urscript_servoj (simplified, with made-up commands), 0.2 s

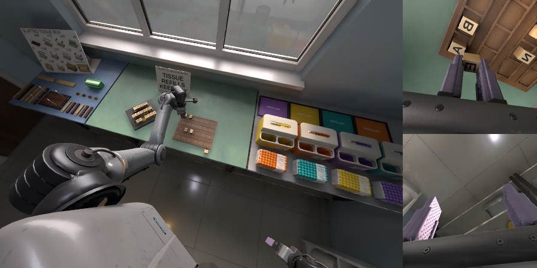R joints 8 71 -40 118 -71 -31 121, 280 -370 888, 0 0 -100, 0 100 0, 94. L joints 18 7 39 77 -47 -97 143, 464 476 870, 0 0 -100, -70 -71 0, 23. Torso joints 543. Base. Head 45 66. Camera 202 42 1653, 29 29 -91, 71 -71 0
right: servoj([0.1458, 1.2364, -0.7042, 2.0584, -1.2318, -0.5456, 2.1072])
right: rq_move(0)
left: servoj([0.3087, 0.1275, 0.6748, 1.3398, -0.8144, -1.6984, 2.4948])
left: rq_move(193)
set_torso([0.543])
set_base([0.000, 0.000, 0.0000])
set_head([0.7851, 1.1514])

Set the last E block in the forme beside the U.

left: servoj([0.2883, 0.1561, 0.8123, 1.3496, -0.8522, -1.7051, 2.4801])
left: rq_move(255)
set_head([0.7838, 1.1516])
